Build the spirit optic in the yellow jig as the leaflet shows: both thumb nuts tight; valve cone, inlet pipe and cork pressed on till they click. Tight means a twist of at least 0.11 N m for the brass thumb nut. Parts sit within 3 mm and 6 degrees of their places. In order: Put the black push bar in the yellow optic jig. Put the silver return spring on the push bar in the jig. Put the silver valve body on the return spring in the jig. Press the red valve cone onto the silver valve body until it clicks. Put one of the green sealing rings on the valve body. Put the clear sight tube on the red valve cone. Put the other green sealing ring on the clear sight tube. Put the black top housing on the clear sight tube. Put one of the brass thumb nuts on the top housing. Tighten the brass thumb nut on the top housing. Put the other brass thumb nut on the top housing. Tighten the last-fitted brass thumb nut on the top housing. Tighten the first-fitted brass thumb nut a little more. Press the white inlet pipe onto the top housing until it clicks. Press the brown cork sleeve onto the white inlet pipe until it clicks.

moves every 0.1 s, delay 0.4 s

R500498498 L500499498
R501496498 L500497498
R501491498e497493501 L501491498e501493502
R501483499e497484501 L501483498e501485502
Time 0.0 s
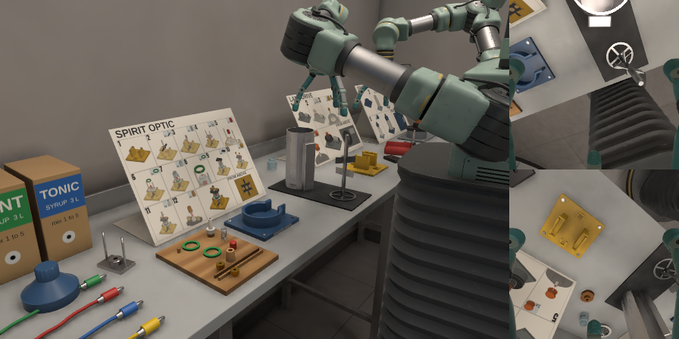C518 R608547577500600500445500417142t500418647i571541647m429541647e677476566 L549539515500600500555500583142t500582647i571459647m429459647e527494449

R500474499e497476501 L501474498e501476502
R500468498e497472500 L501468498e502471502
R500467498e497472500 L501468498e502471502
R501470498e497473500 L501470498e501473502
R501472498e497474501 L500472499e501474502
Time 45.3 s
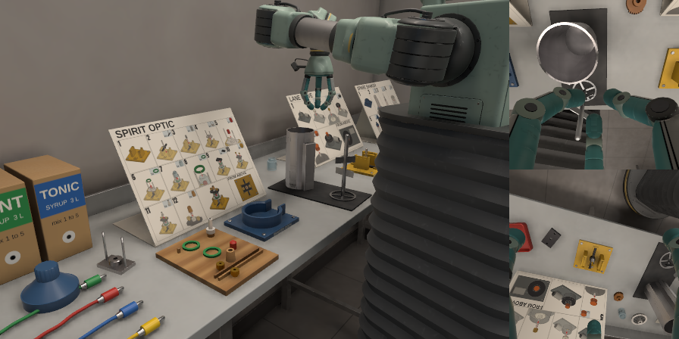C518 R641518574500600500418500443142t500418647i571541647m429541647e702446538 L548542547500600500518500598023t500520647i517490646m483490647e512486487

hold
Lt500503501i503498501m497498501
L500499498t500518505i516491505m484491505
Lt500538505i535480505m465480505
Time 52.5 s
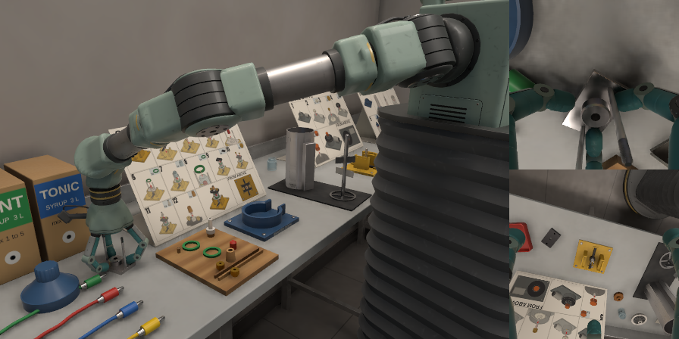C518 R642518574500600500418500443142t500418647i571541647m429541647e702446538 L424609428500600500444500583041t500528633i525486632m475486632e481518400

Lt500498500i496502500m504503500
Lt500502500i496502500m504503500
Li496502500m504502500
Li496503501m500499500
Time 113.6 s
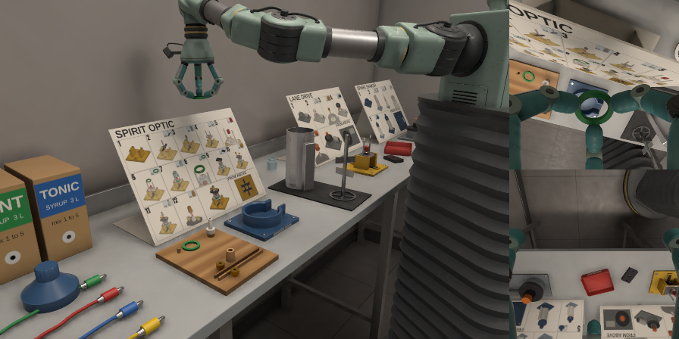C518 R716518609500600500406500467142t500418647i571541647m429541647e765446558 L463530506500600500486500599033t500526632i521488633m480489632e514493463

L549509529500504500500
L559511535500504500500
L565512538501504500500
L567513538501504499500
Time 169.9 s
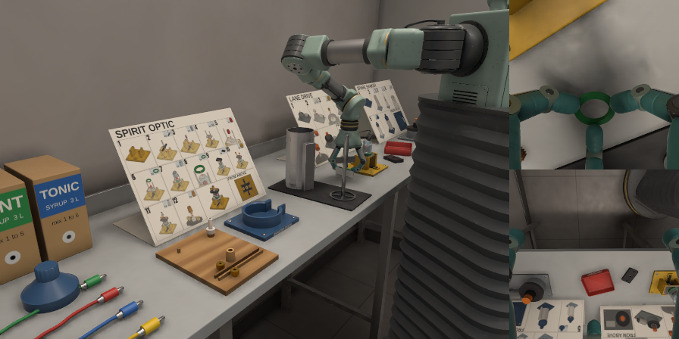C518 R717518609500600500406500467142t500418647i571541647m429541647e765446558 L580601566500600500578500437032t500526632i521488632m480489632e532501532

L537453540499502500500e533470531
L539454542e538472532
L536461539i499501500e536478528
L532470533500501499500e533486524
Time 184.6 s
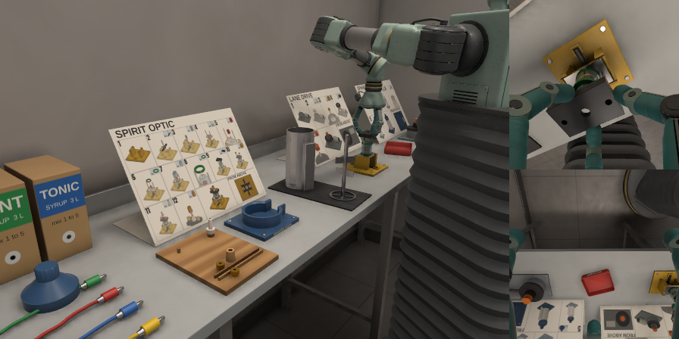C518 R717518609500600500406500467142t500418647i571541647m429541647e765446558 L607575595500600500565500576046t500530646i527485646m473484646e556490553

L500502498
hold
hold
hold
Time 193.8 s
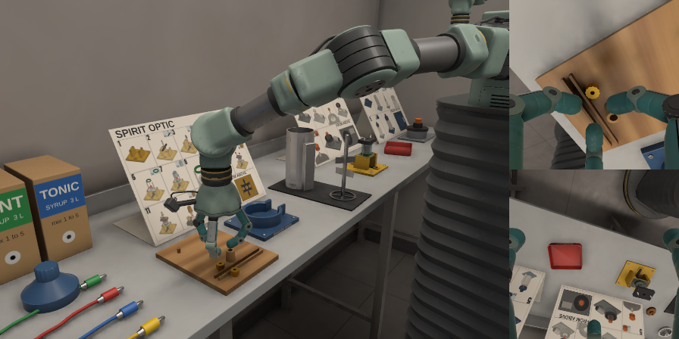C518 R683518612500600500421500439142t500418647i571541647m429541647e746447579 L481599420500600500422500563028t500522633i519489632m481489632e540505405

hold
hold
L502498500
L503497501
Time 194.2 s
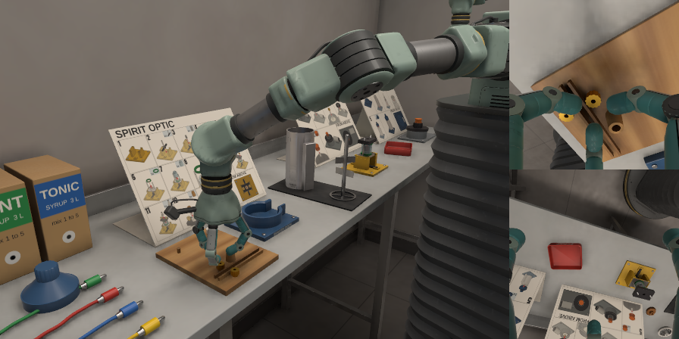C518 R684518612500600500421500439142t500418647i571541647m429541647e746447579 L481600420500600500422500563028t500522633i519489632m481489632e540505405

hold
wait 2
L502504499
L502509498
L502513498499500500500
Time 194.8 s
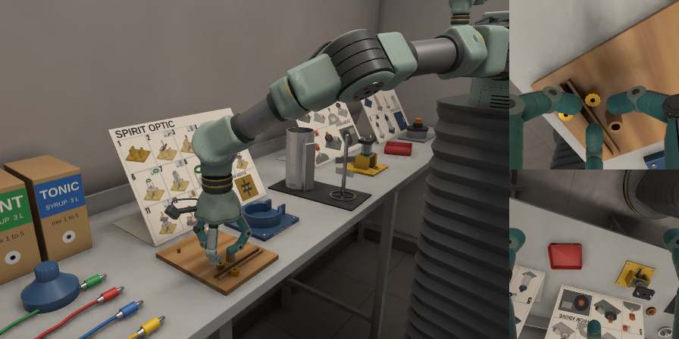C518 R683518611500600500421500439142t500418647i571541647m429541647e746447579 L482600421500600500422500563028t500522633i519489632m481489632e541505404

L502512498
L501508499
hold
hold
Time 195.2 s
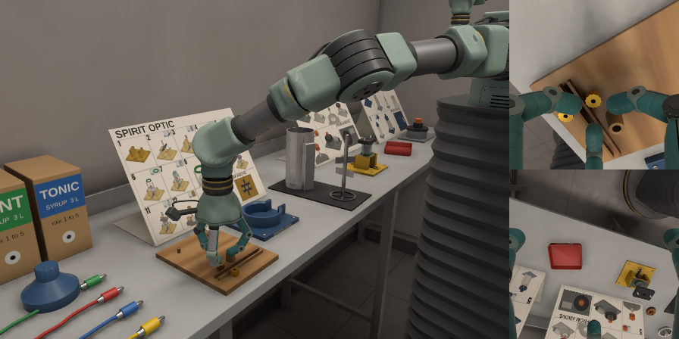C518 R684518612500600500421500439142t500418647i571541647m429541647e746447579 L482603420500600500422500563028t500522633i519489632m481489632e540506406

L502498500
hold
hold
Lt500496500i496502500m503502500
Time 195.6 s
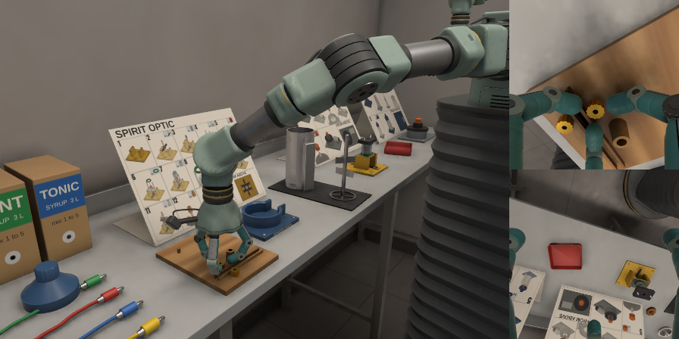C518 R683518612500600500421500439142t500418647i571541647m429541647e746447579 L482605420500600500422500563028t500522633i519489632m481489632e539507407

Lt500495500m504502500
Li496502500m504502500
Lt500496500i496502500m504502500
Lt500496500i496502500m504502500
Li496502500m504502500
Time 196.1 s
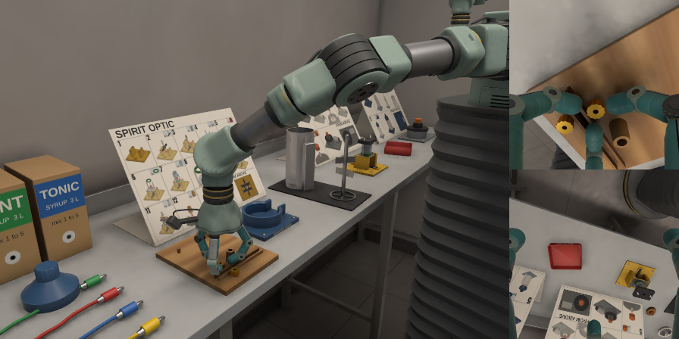C518 R684518612500600500421500439142t500418647i571541647m429541647e746447579 L482605420500600500422500563025t500520633i518490633m482490632e539507407

Lt500496500i496502500m504502500
Lt500500499i499500500m501500500
Lt500498498i497502497m503502497
Lt500497497i495503496m505503496
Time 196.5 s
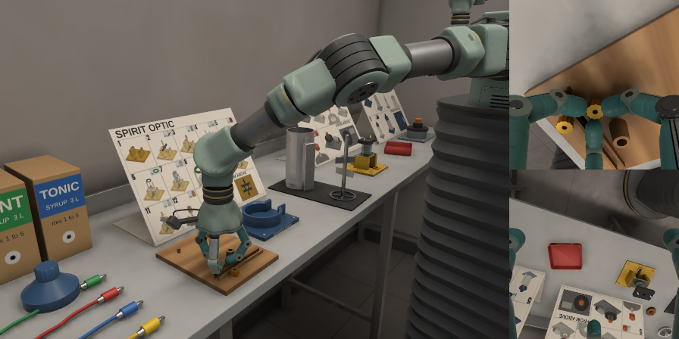C518 R683518612500600500421500439142t500418647i571541647m429541647e746447579 L482605420500600500422500563014t500515633i513492633m487492633e539507407

L501498500
L501492500t500497499
L501485500
L501477500i495503497m505503497
L502473500t500496498
L502479500
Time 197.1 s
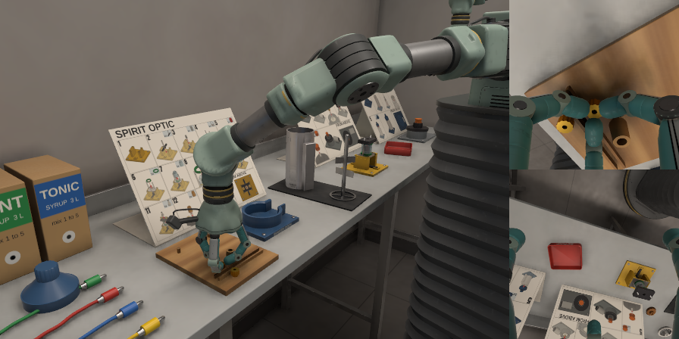C518 R683518612500600500421500439142t500418647i571541647m429541647e746447579 L482604420500600500422500563012t500514632i512493632m488493632e539506407

L502488500
hold
hold
L501498500
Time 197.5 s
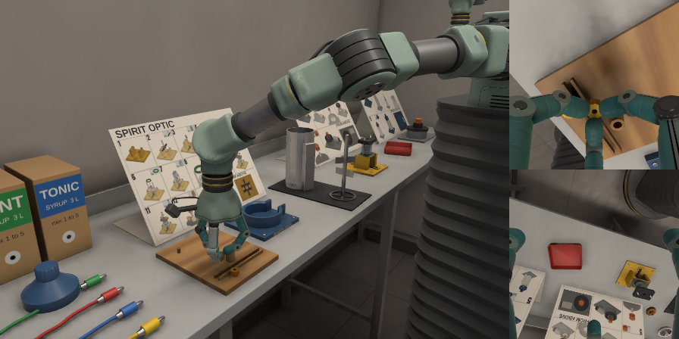C518 R684518611500600500421500439142t500418647i571541647m429541647e746447579 L482597420500600500422500563012t500514633i512493632m488493632e542504402

L501496500
L502487500
L504475502500499500500
L508461509501497500500
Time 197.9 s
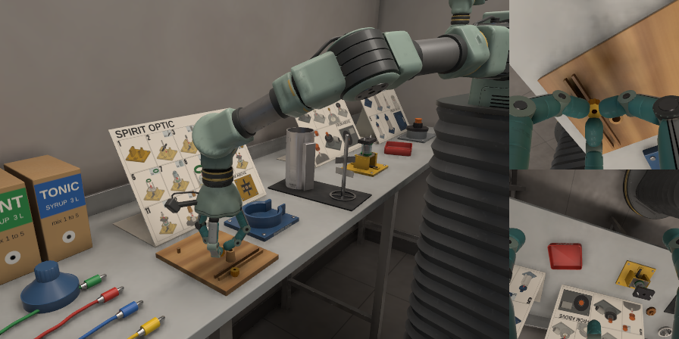C518 R683518612500600500421500439142t500418647i571541647m429541647e745447579 L482597420500600500422500563012t500514633i512493632m488493632e542504402

L514452517500495500500
L522451529500491500500
L529454540500488500500
L536460550500485500500
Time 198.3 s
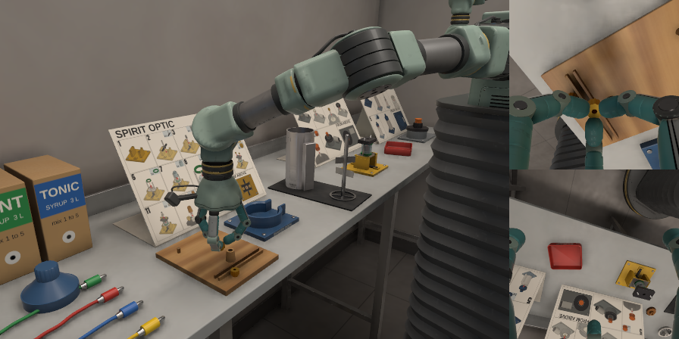C518 R683518611500600500421500439142t500418647i571541647m429541647e746447579 L483588422500600500421500561012t500514633i512493632m488493632e544504399

L540464556500483500500
L543467559500482499500
L543468560500482499500
L544468560500482499500
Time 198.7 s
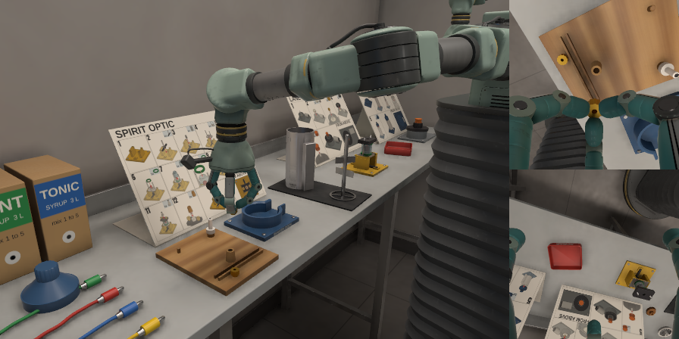C518 R684518611500600500421500439142t500418647i571541647m429541647e745447579 L491574434499600500414499551012t500514633i512493632m488493632e548503393

L543469559500482499500
L544470559500481499500
L544471560501481499500
L545474561501481500500e477486543
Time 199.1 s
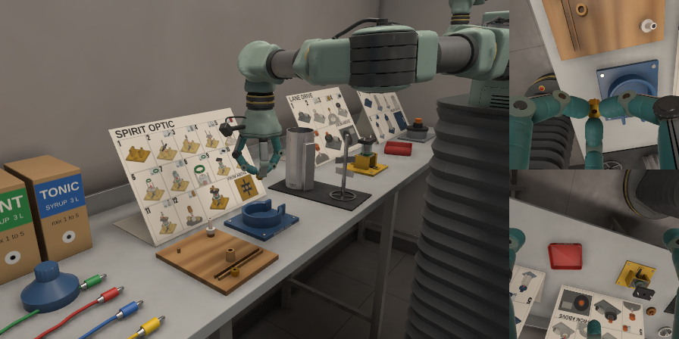C518 R684518612500600500421500439142t500418647i571541647m429541647e745447579 L508562457499600500404499528012t500514633i512493632m488493632e546501396

L545476562500481500500e476482549
L545479562500481500500
L545482562500481499500
L546486563501480499500
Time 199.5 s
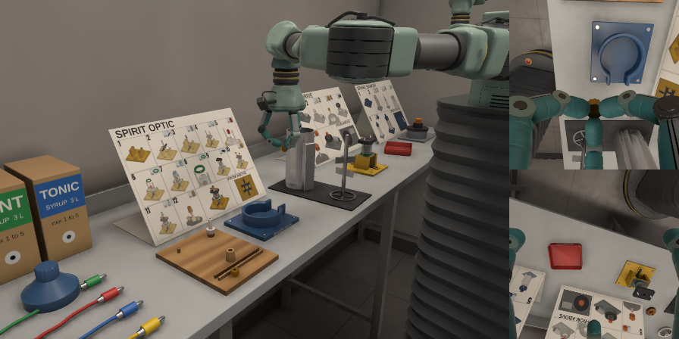C518 R684518612500600500421500439142t500418647i571541647m429541647e745447579 L521553476500600500400500509012t500514633i512493632m488493632e539498407

L547489563501480499500
L547492563501480500500
L547495563500480500500
L546499563500480500500
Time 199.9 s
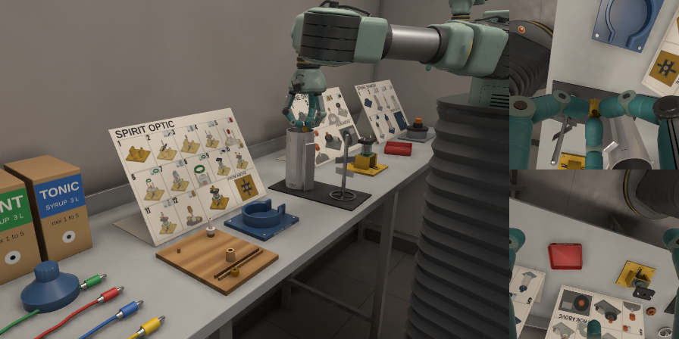C518 R684518612500600500421500439142t500418647i571541647m429541647e746447579 L537547498500600499401499485012t500514633i512493632m488493632e531492428

L546503563501480499500e506504579
L546506563501480499500e512506578
L546509563501480500500
L546511562501480500500
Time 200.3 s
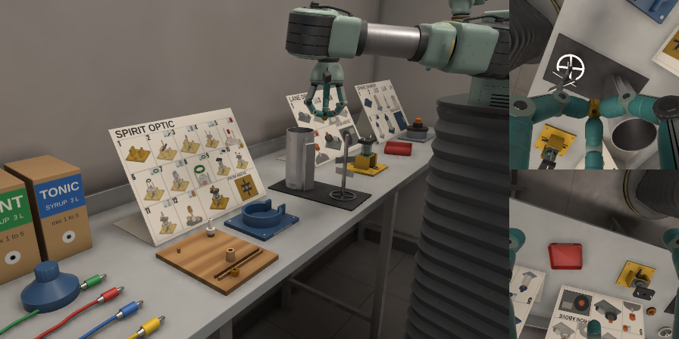C518 R684518612500600500421500439142t500418647i571541647m429541647e746447579 L555546523499600499409499459012t500514633i512493632m488493632e529491456

L545514562501481500500
L545515562501481500500
L545515561501481500500
L545515561501481500500
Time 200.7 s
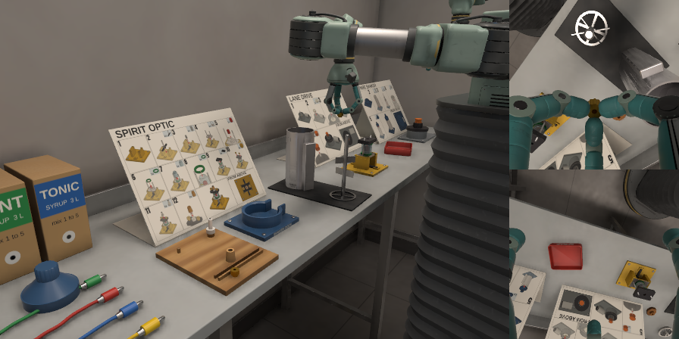C518 R684518612500600500421500439142t500418647i571541647m429541647e746447579 L571549546500600499421499438012t500514633i512493632m488493632e534494483

L543516560501481500500
L541520556501482500500
L536524549501484500500
L527530536501488500500
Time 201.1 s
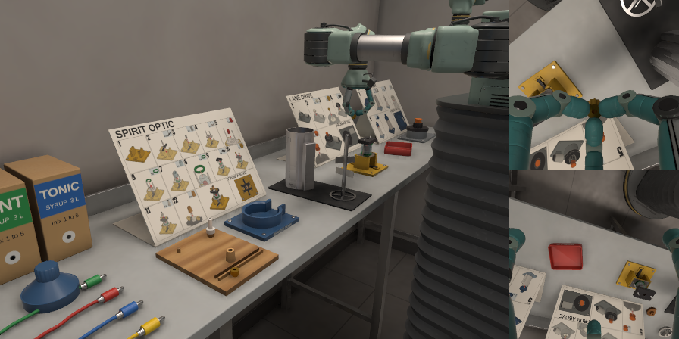C518 R684518612500600500421500439142t500418647i571541647m429541647e746447579 L586554566500600499435499424012t500514633i512493632m488493632e548499507

L516534524501492500500
L507533511
L502529504
L500518500
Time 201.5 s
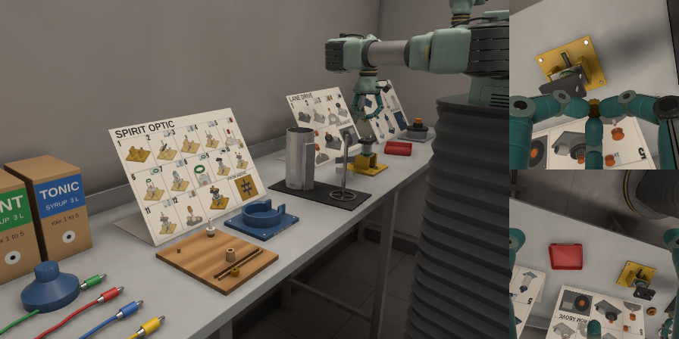C518 R684518612500600500421500439142t500418647i571541647m429541647e746447579 L599563584500600499452499412012t500514633i512493632m488493632e564505523

L500508499501500500500
hold
hold
hold
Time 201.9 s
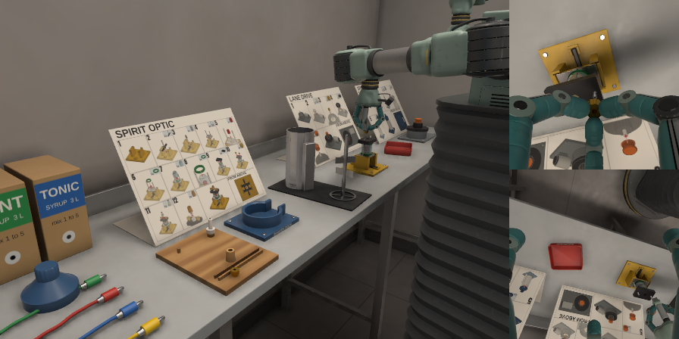C518 R684518612500600500421500439142t500418647i571541647m429541647e746446579 L601574588500600499455499411012t500514633i512493632m488493632e568512525

hold
L499499497
L498499497
L498499497
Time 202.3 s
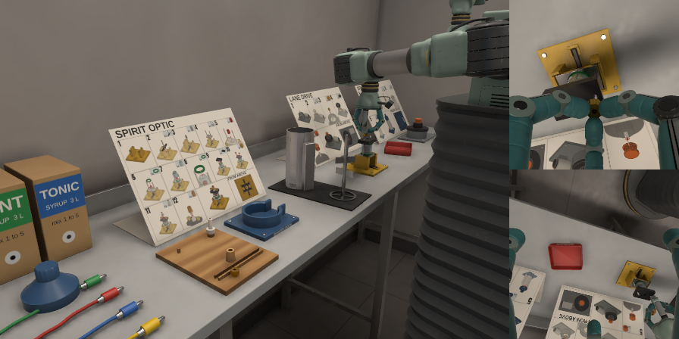C518 R684518612500600500421500439142t500418647i571541647m429541647e746447579 L601574588500600500455500411012t500514633i512493632m488493632e568513525

hold
hold
hold
L499499499
L499500500501500501500
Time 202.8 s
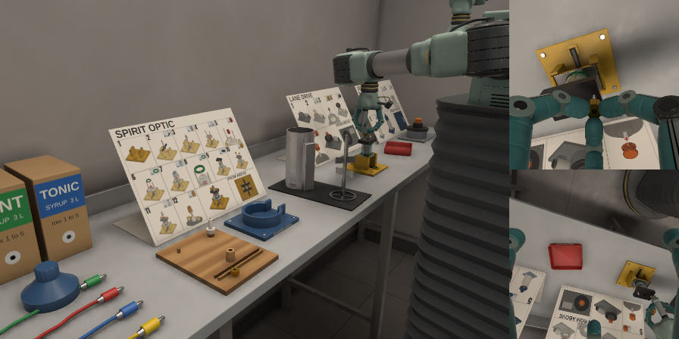C518 R684518612500600500421500439142t500418647i571541647m429541647e746447579 L601574587500600500455500411012t500514633i512493632m488493632e568513525

L499503500
L500506500
L500508499
L500508498
hold
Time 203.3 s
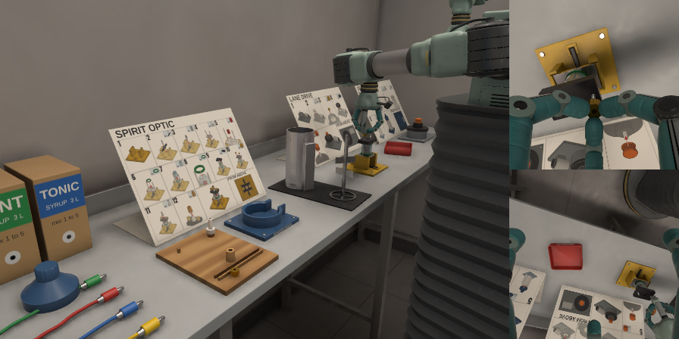C518 R684518612500600500421500439142t500418647i571541647m429541647e746447579 L600575588499600500455500411012t500514633i512493632m488493632e568513525

hold
L499500498
hold
hold
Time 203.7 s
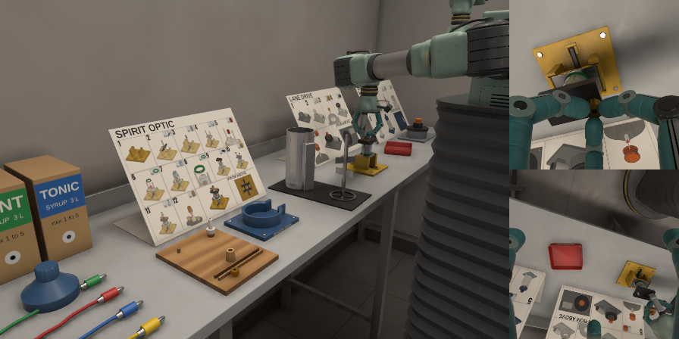C518 R684518612500600500421500439142t500418647i571541647m429541647e746447579 L601578588499600500455500411012t500514632i512493632m488493632e569515525

L500500498500514500500t500495497i494505496m506505496
L500500498500530500500
L499500498500548500500t500495496
L499500498500559500500
L499500498500566500500
L500500498500569500500
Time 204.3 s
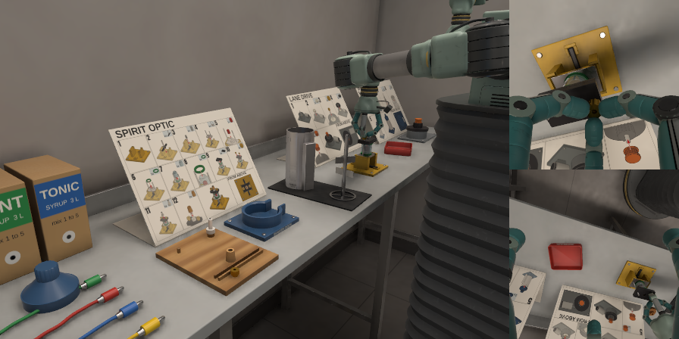C518 R684518612500600500421500439142t500418647i571541647m429541647e746447579 L601578588499600500448500415012t500514632i512493632m488493632e568514525

L500500498500570500500
L500500498500570500500
L499500498500570500500
L500500498500570500500
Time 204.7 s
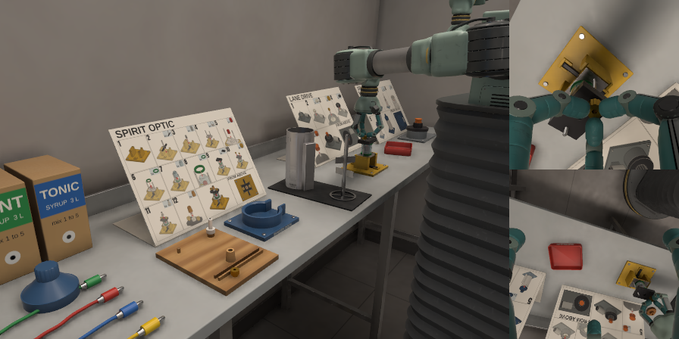C518 R684518612500600500421500439142t500418647i571541647m429541647e746447579 L601578588500600500405500469012t500514632i512493632m488493632e568510525

L500500498500570500500
L500500498500570500500
L500499498500570500500
L500499498500569500500
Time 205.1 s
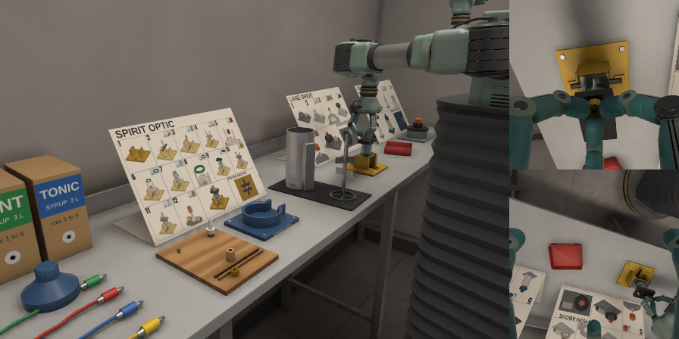C518 R684518612500600500421500439142t500418647i571541647m429541647e746447579 L601578588500600500420500559012t500514632i512493632m488493632e568505526

L500499498500569500500
L500499498500569500500
L501499498500570500500
L501499498500570500500
